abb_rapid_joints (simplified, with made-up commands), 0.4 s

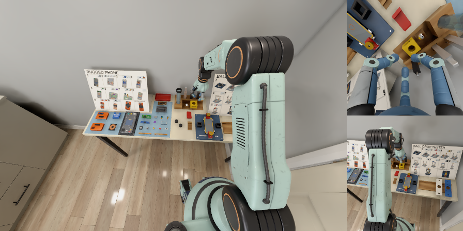R joints 3 39 84 0 48 -11, 571 -31 143, 3 -1 -100, 99 14 3, 31, tips 0 -24 147, 20 12 146, -20 12 147. Torso joints 286. Base. Camera 42 202 744, 54 -6 -84, -11 -99 0
MoveAbsJ [2.9,38.7,83.8,0.0,48.3,-11.0], v10, fine, tool0;
g_MoveTo 31.2;
Set_thumb [0.0,-24.3,146.8];
Set_index [20.0,11.5,146.5];
Set_middle [-20.3,11.8,146.5];
Set_torso [286.1];
Set_base [0.0,0.0,0.0];

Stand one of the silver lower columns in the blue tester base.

MoveAbsJ [-2.6,48.9,59.1,-1.5,60.5,9.4], v300, fine, tool0;
g_MoveTo 34.1;
Set_thumb [0.0,-25.1,147.2];
Set_index [21.5,12.3,147.0];
Set_middle [-21.8,12.6,147.0];
Set_base [0.0,0.1,0.0];
